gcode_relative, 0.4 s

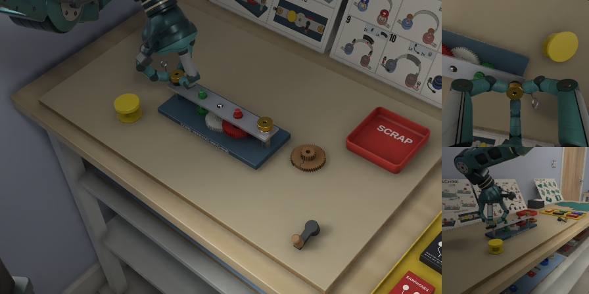R 492 -166 74, 0 0 -100, 72 69 0, 26, tips 0 -22 136, 18 11 135, -17 10 135. Base. Camera -441 -454 894, 67 16 -72, 13 -99 -9

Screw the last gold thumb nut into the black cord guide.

G91 G1 X0.0 Y0.2 Z0.3 A0.2 B0.2 C40.6 S24.3
M100 (thumb) 0.0 2.0 0.2
M100 (index) -1.7 -1.3 -0.4
M100 (middle) 1.9 -1.4 0.6
